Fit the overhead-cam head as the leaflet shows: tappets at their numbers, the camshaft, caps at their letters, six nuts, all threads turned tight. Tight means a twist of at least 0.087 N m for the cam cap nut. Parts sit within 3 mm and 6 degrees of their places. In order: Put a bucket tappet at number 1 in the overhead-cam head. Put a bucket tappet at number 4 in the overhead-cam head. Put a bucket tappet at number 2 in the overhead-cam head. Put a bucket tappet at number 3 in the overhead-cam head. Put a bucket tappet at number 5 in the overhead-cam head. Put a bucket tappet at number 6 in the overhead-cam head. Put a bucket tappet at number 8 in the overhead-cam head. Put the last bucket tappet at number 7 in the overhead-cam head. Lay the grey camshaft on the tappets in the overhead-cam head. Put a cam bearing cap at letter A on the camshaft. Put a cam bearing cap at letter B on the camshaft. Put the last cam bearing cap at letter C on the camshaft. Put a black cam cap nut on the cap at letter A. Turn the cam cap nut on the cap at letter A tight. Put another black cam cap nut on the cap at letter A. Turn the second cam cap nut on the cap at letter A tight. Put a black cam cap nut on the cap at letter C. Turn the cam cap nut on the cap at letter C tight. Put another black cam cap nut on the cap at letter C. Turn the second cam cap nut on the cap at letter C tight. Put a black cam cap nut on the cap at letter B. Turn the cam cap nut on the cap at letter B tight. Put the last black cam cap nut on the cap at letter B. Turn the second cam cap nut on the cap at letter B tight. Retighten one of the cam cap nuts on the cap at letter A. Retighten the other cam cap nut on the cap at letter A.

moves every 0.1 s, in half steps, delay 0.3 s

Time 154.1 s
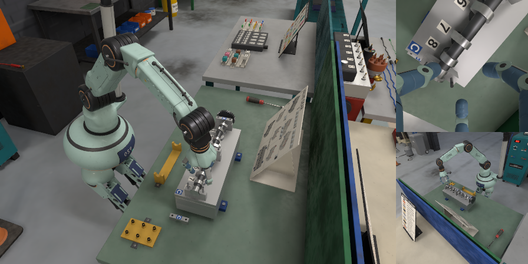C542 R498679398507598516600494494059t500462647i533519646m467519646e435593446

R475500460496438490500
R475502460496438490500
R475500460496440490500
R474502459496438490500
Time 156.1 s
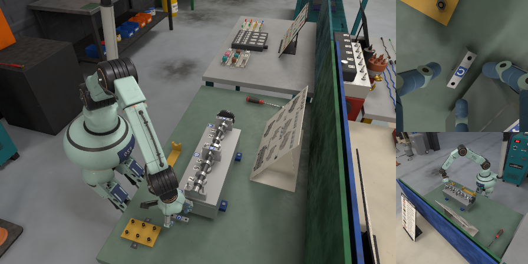C542 R473720385506598518531481593059t500462647i533519646m467519646e434605431

R512530508
R508528506
R503526503
R501524501
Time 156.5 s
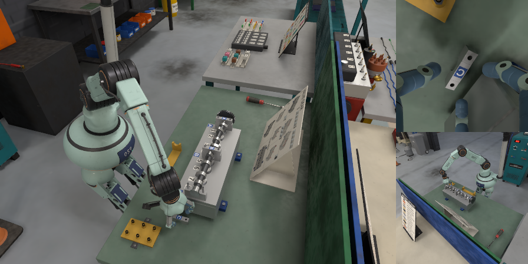C542 R475724386506598518531481593059t500462647i533519646m467519646e435607431

R500524500
R500520500
R500512500
hold
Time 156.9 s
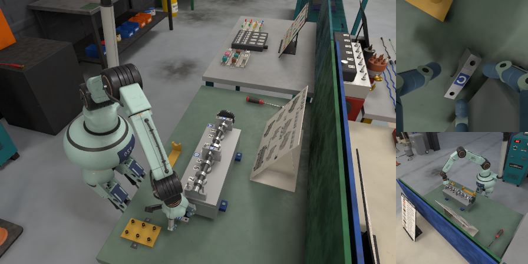C542 R476729387506598518531481593059t500462647i533519646m467519646e437610429

hold
Rt500505500i496498500m504498500
hold
Rt500505500
Rt500505500i496498500m504498500
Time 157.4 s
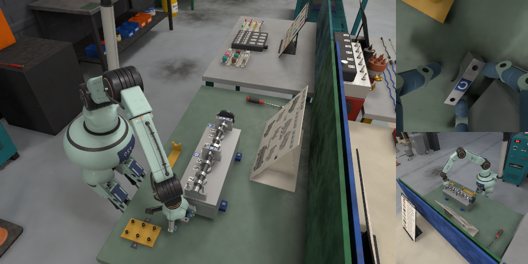C542 R476731387506598518531481593058t500463647i532518646m468518646e437611429

Rt500505500
Rt500505500i496498500m504498500
Rt500505500i496498500m503498500
Rt500505500m503498500
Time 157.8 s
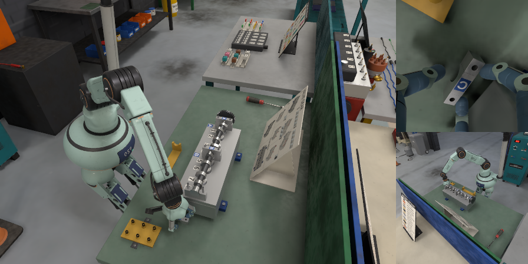C542 R476731387506598518531481593046t500470646i527516646m473516646e437611429

Rt500505500i496498500m503498500
Rt500505500i497498500m503498500
Rt500505500i496498500m504498500
Rt500505500i496498500
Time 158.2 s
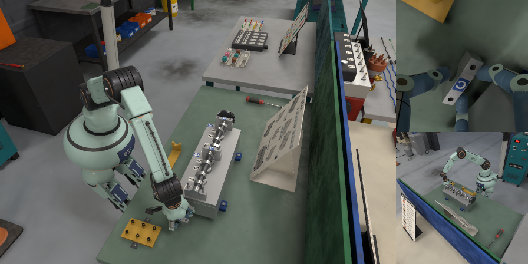C542 R476731387506598518531481593038t500475646i524514646m475514646e437611429

Rt500505500i496498500m504498500
Rt500499500i496497500m504498500
Rt500499500i496497500m504497500
Ri496496500m504497500
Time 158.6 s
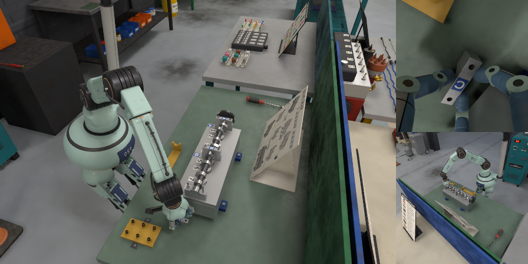C542 R476731387506598518531481593029t500481647i520512646m479513646e437611429

Ri496497500m504497500
Ri495496500m504497500
Ri500499500m505496500
Rm505496499
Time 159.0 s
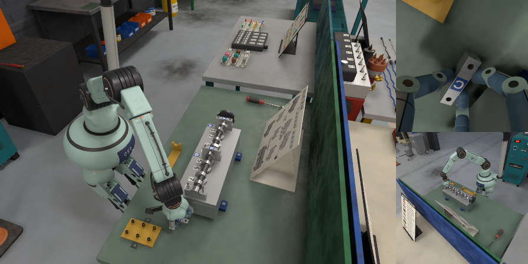C542 R476731387506598518531481593024t500479647i516510647m483511647e437611429

Ri501500499m506496499
Rm506496499
hold
Rm506495499
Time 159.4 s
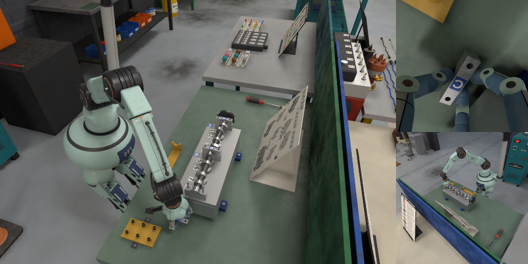C542 R476731387506598518531481593021t500479647i516510647m486509647e437611429

Rm506495499
Rt500505498i496497498m505495497
Rt500512495i489493494m511491491
Rt500517492i482489490m518487486
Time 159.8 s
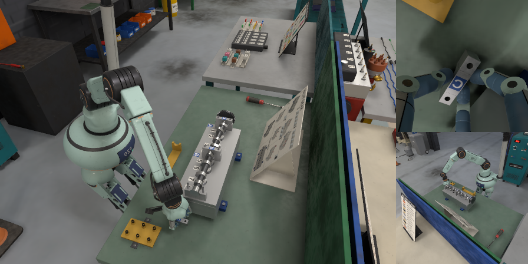C542 R476731387506598518531481593019t500478647i516510647m490508648e437611429

Rt500519491i483490489m519486485
Ri489491493m514486489
Rt500519491m512486490
hold
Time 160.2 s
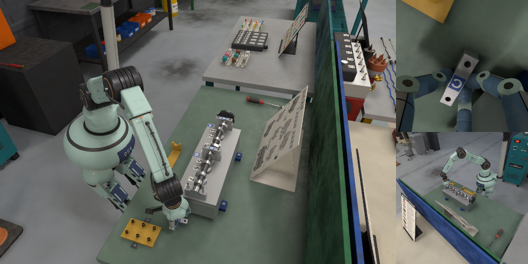C542 R476731387506598518531481593010t500479647i508506643m496507645e437611429

hold
R499482496i490492494m511485490
R500462492
R505444488
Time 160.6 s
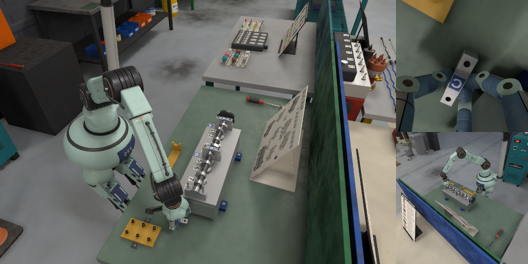C542 R476731387506598518531481593010t500479647i508506643m496507645e437611429

R509430484i491491493m510484490
R518418478
R525408474499500501500
R528404472
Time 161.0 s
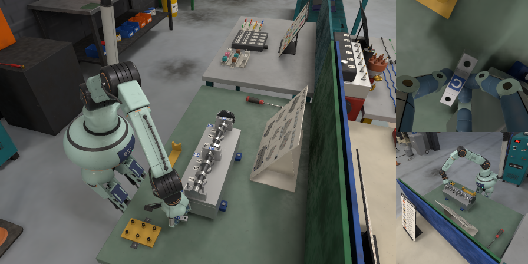C542 R476722385506598518531481593010t500479647i508506644m496507645e435608430

R531404475499500501500i492491494m509483490
R533404486494500503500
R535408506487500504500
R537424542477502507500
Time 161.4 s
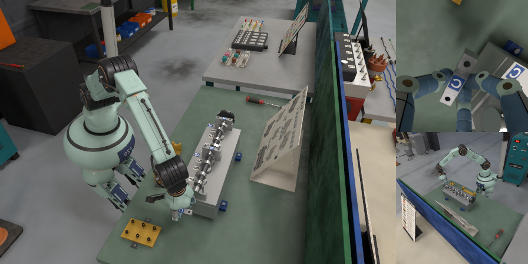C542 R482702379506598517531482593010t500479647i508506643m496506645e434604433

R534444571470502511500
R531464580468500512500t500520490i493491495m508483491
R527480572471500510500
R517504546481500506500
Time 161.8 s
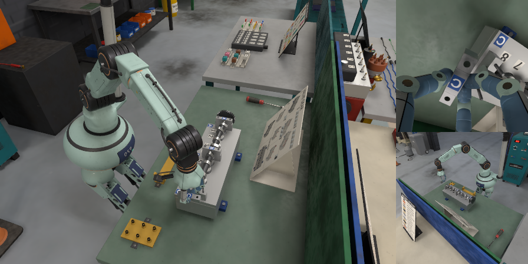C542 R490683386500600501533499595010t500479647i508506643m496506645e434593446

R507522523493500504500
R501520507499500501500
Ri494491495m507482491
R500500500
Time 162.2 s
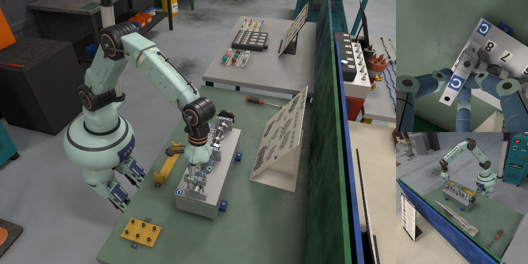C542 R494683397495599486532515593010t500479647i508506643m496506645e435588456

hold
hold
R500502500501502499500
R497506500503506497500t500521489i495491496
R497508500504506496500
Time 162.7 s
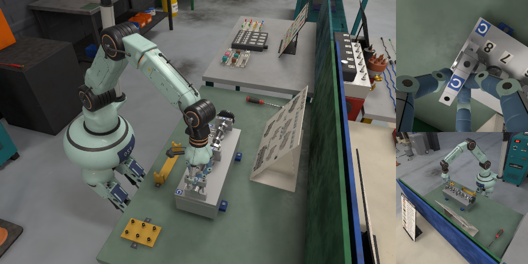C542 R494684397495599486532515593010t500479647i508506643m495506645e435588456

R499510501506506497500
R500512500
R500512500
R500514500
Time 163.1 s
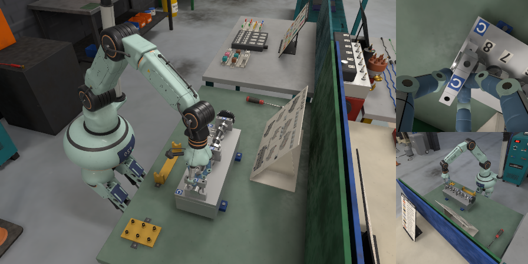C542 R493685397497599488535512593010t500479647i508505644m495506645e435588455

R500520500i496490496m507483492
R500524500
R500522500t500517492i496494497m508490494
R499512499t500506498i499498499m502495498
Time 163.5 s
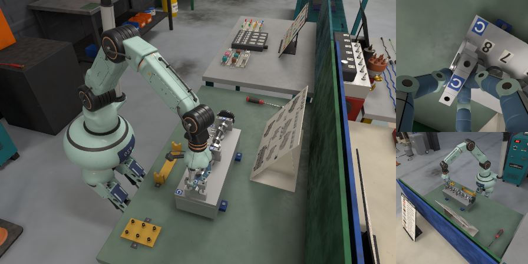C542 R493688397497599490537511592010t500479647i508505644m495506645e436590454

R499500499t500499500i501501500m499500500
Rt500496500i503501500m497501500
Rt500495500i504502500m495502500
R500490500
